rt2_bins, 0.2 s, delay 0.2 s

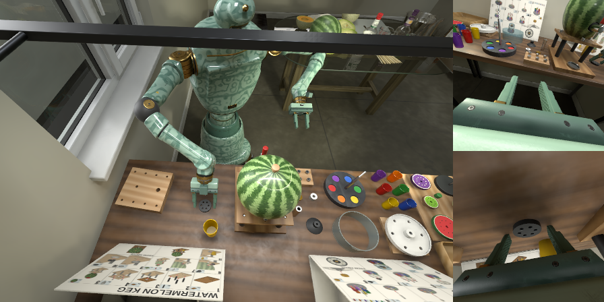R 648 -351 22, 52 -25 -82, 43 90 -1, 74. L 479 247 96, 87 -39 -32, -42 -91 -2, 44. Base. Camera 958 -393 877, -51 23 -83, 40 92 1

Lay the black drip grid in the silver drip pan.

0 128 128 128 129 129 128 143 128 128 128 128 128 128 152 128 128 128
